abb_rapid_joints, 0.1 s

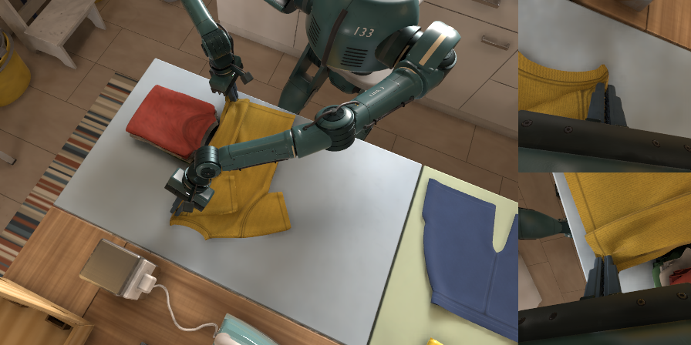R joints 97 59 -101 129 -83 76 -38, 340 -176 31, -5 18 -98, 96 28 0, 2. L joints 92 -10 -115 33 -87 48 -115, 703 -53 23, 55 -15 -82, 18 -94 30, 4. Torso joints 331. Base. Camera 780 275 978, -30 -23 -93, -65 76 2
T_ROB_R: MoveAbsJ [97.4,59.2,-100.8,128.6,-83.2,75.6,-38.1], vmax, fine, tool0;
T_ROB_R: g_MoveTo 2.2;
T_ROB_L: MoveAbsJ [91.9,-10.2,-114.7,33.1,-86.8,47.6,-114.8], vmax, fine, tool0;
T_ROB_L: g_MoveTo 3.7;
Set_torso [331.2];
Set_base [0.0,0.0,0.0];

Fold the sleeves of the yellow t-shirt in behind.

T_ROB_R: MoveAbsJ [97.3,58.9,-101.0,128.6,-83.8,75.9,-37.8], vmax, fine, tool0;
T_ROB_R: g_MoveTo 0.0;
T_ROB_L: MoveAbsJ [91.6,-10.2,-114.8,33.0,-86.9,47.2,-114.6], vmax, fine, tool0;
T_ROB_L: g_MoveTo 3.0;
Set_base [-0.2,0.1,0.0];
